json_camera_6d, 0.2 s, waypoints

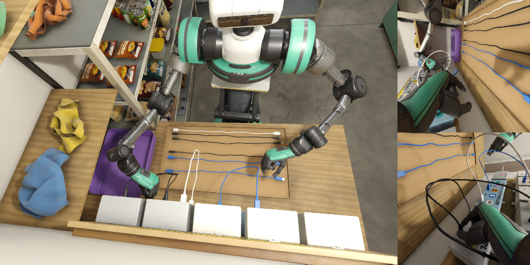R -195 250 829, -10 90 42, 99 8 7, 0, tips 17 36 124, 17 57 126, 6 45 63, -10 43 56, -22 42 51. L 287 162 849, -15 91 38, 93 26 -26, 16, tips 15 -25 125, 15 -69 125, 7 -44 74, -10 -40 66, -21 -39 59. Base. Camera 1034, -14 -41 -90
{"right": {"position": [-0.195, 0.250, 0.829], "rotation": [-0.028, -0.422, 0.906, 0.995, 0.077, 0.067], "gripper": 0.000, "thumb": [0.017, 0.036, 0.124], "index": [0.017, 0.057, 0.126], "middle": [0.006, 0.045, 0.063], "ring": [-0.010, 0.043, 0.056], "little": [-0.022, 0.042, 0.051]}, "left": {"position": [0.287, 0.162, 0.849], "rotation": [0.336, -0.319, 0.886, 0.930, 0.260, -0.259], "gripper": 0.016, "thumb": [0.015, -0.025, 0.125], "index": [0.015, -0.069, 0.125], "middle": [0.007, -0.044, 0.074], "ring": [-0.010, -0.040, 0.066], "little": [-0.021, -0.039, 0.059]}, "base": [0.000, 0.000, 0.000]}

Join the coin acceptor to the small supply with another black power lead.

{"right": {"position": [-0.195, 0.254, 0.828], "rotation": [-0.029, -0.420, 0.907, 0.995, 0.078, 0.067], "gripper": 0.000, "thumb": [0.017, 0.054, 0.118], "index": [0.019, 0.040, 0.119], "middle": [0.006, 0.045, 0.063], "ring": [-0.010, 0.043, 0.056], "little": [-0.021, 0.042, 0.052]}, "left": {"position": [0.288, 0.163, 0.849], "rotation": [0.336, -0.320, 0.886, 0.930, 0.260, -0.259], "gripper": 0.015, "thumb": [0.016, -0.025, 0.124], "index": [0.015, -0.069, 0.126], "middle": [0.007, -0.043, 0.073], "ring": [-0.010, -0.040, 0.066], "little": [-0.021, -0.039, 0.058]}, "base": [0.000, 0.000, 0.000]}
